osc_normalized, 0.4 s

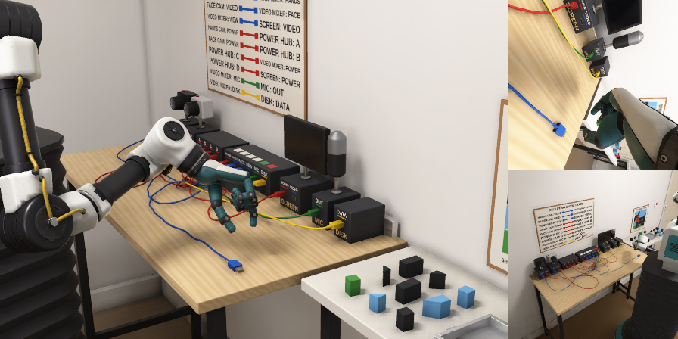R 329 -422 88, -17 -54 -83, 94 -33 2, 19, tips 15 23 124, 15 70 126, 7 43 74, -10 41 66, -21 40 59. Base. Camera -585 -1251 600, 72 62 -31, 65 -76 -3

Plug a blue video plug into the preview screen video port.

[-0.075, 0.031, -0.173, 0.000, 0.000, 0.000, 0.62, 0.000, 0.000, 0.000, 0.000, 0.000, 0.000, 0.000, 0.000, 0.000, 0.000, 0.000, 0.000, 0.000, 0.000, 0.000, 0.000, 0.000, 0.000]
